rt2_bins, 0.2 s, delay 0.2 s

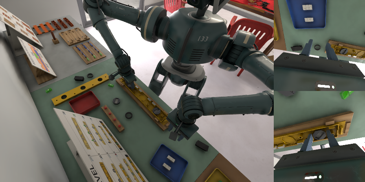R 272 -219 38, -22 8 -97, -33 -94 0, 48. L 458 136 113, 0 -1 -100, -34 -94 1, 45. Base. Camera 776 105 707, -56 -30 -77, -52 85 5

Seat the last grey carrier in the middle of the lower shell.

0 128 128 130 128 128 128 126 128 128 128 128 128 128 151 128 128 128
